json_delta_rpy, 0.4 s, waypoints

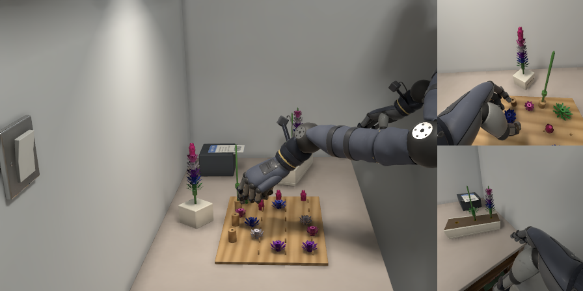R 335 -147 104, 34 37 -86, 78 -63 3, 96, tips 15 -12 123, 21 106 124, 4 106 125, -13 107 122, -28 104 102. L 552 327 81, 28 -32 -91, -75 -66 0, 30, tips 15 -16 124, 15 -78 126, 6 -44 75, -10 -40 66, -22 -40 59. Camera 115 1601 652, 36 -88 -30, -93 -37 -5

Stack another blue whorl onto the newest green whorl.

{"right": {"position": {"x": 0.0, "y": -0.2, "z": 0.0}, "rotation": {"roll": 0.0, "pitch": 0.0, "yaw": -0.1}, "thumb": {"thumb_x": 0.0, "thumb_y": 0.1, "thumb_z": 0.0}, "index": {"index_x": 0.0, "index_y": -0.1, "index_z": 0.0}}, "left": {"position": {"x": 0.1, "y": 19.4, "z": -28.6}, "rotation": {"roll": 0.0, "pitch": 0.0, "yaw": 2.5}, "grip": 0.32, "thumb": {"thumb_x": -0.4, "thumb_y": 0.3, "thumb_z": 0.4}, "index": {"index_x": -0.1, "index_y": -0.1, "index_z": 0.0}, "middle": {"middle_x": 0.0, "middle_y": 0.0, "middle_z": 0.1}, "ring": {"ring_x": 0.0, "ring_y": 0.3, "ring_z": -0.6}, "little": {"little_x": 0.2, "little_y": 0.1, "little_z": -0.5}}}
